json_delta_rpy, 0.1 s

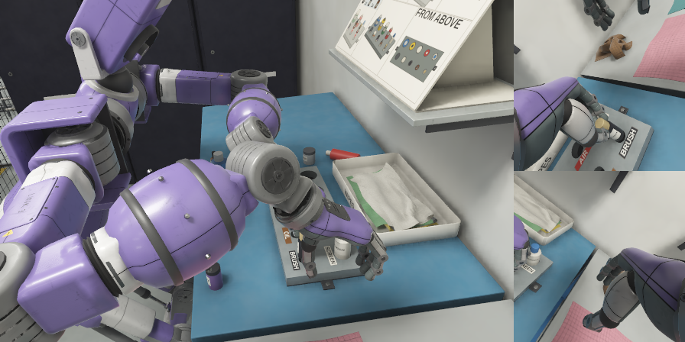R 460 -379 178, 0 0 -100, 100 4 0, 63, tips 15 8 124, 21 86 125, 4 85 125, -12 86 122. L 449 -208 95, 5 1 -100, -83 55 -3, 10, tips 15 -31 125, 24 -58 126, 7 -56 125, -10 -43 56. Base. Camera 326 -762 597, 6 85 -52, 99 -12 -8

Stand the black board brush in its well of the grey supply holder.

{"left": {"position": {"x": -0.1, "y": 0.5, "z": -1.5}, "rotation": {"roll": 0.3, "pitch": -0.3, "yaw": -0.1}, "grip": 0.00}}
